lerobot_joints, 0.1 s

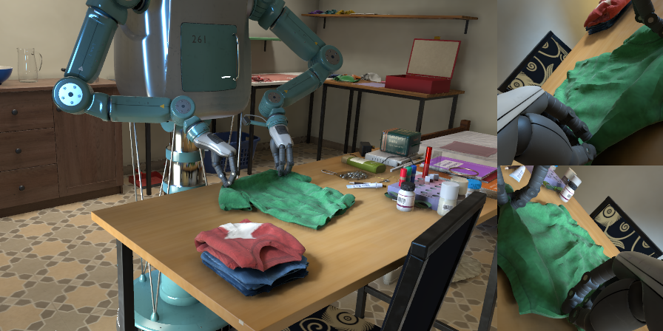R joints -1 30 -53 117 -18 -55 48, 313 -81 43, 13 5 -99, 93 34 14, 0, tips 14 49 121, 26 51 124, 4 56 124. L joints 47 43 -107 117 -17 -63 93, 329 115 43, 13 -5 -99, -93 34 -14, 0, tips 18 -44 122, 22 -57 125, 4 -54 123. Torso joints 377. Base. Camera 1246 -840 440, -71 64 -28, 66 75 4
{"right_j1.pos": -0.7, "right_j2.pos": 30.0, "right_j3.pos": -53.0, "right_j4.pos": 116.5, "right_j5.pos": -18.2, "right_j6.pos": -54.7, "right_j7.pos": 47.8, "right_grip.pos": 0, "right_thumb_x.pos": 13.9, "right_thumb_y.pos": 48.8, "right_thumb_z.pos": 121.1, "right_index_x.pos": 26.3, "right_index_y.pos": 51.2, "right_index_z.pos": 123.6, "right_middle_x.pos": 3.6, "right_middle_y.pos": 55.9, "right_middle_z.pos": 123.9, "left_j1.pos": 46.5, "left_j2.pos": 42.7, "left_j3.pos": -106.8, "left_j4.pos": 116.8, "left_j5.pos": -17.0, "left_j6.pos": -62.6, "left_j7.pos": 92.8, "left_grip.pos": 0, "left_thumb_x.pos": 17.7, "left_thumb_y.pos": -43.7, "left_thumb_z.pos": 122.0, "left_index_x.pos": 22.5, "left_index_y.pos": -57.3, "left_index_z.pos": 125.2, "left_middle_x.pos": 4.4, "left_middle_y.pos": -53.8, "left_middle_z.pos": 123.2, "t1.pos": 377.4, "forward.pos": 0.0, "left.pos": 0.0, "turn_left.pos": 0.0}

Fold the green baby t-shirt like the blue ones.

{"right_j1.pos": -1.0, "right_j2.pos": 29.6, "right_j3.pos": -53.1, "right_j4.pos": 115.3, "right_j5.pos": -18.5, "right_j6.pos": -54.2, "right_j7.pos": 48.0, "right_grip.pos": 0, "right_thumb_x.pos": 18.7, "right_thumb_y.pos": 68.4, "right_thumb_z.pos": 110.0, "right_index_x.pos": 19.8, "right_index_y.pos": 38.3, "right_index_z.pos": 117.1, "right_middle_x.pos": 4.3, "right_middle_y.pos": 48.3, "right_middle_z.pos": 120.3, "left_j1.pos": 45.9, "left_j2.pos": 42.4, "left_j3.pos": -106.8, "left_j4.pos": 115.5, "left_j5.pos": -16.9, "left_j6.pos": -61.8, "left_j7.pos": 93.0, "left_grip.pos": 0, "left_thumb_x.pos": 19.1, "left_thumb_y.pos": -67.2, "left_thumb_z.pos": 110.0, "left_index_x.pos": 20.0, "left_index_y.pos": -37.3, "left_index_z.pos": 116.0, "left_middle_x.pos": 4.6, "left_middle_y.pos": -49.0, "left_middle_z.pos": 120.9, "t1.pos": 377.4, "forward.pos": 0.0, "left.pos": 0.0, "turn_left.pos": 0.0}
